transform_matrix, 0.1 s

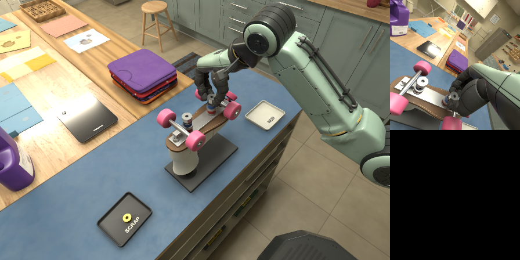R 605 131 265, 0 0 -100, 99 -11 0, 17, tips 19 37 149, 31 73 150, 8 74 150, -13 51 68. Camera 269 484 704, 49 -42 -76, -68 -74 -3
matrix: 0.107 0.994 -0.001 0.605 0.994 -0.107 0.003 0.131 0.002 -0.001 -1.000 0.265; gripper: 0.017; thumb: 0.019 0.037 0.149; index: 0.031 0.073 0.150; middle: 0.008 0.074 0.150; ring: -0.013 0.051 0.068

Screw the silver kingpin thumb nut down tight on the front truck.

matrix: 0.433 0.901 0.000 0.605 0.901 -0.433 0.003 0.131 0.002 -0.001 -1.000 0.265; gripper: 0.002; thumb: 0.020 0.042 0.148; index: 0.030 0.071 0.149; middle: 0.008 0.072 0.149; ring: -0.013 0.052 0.068
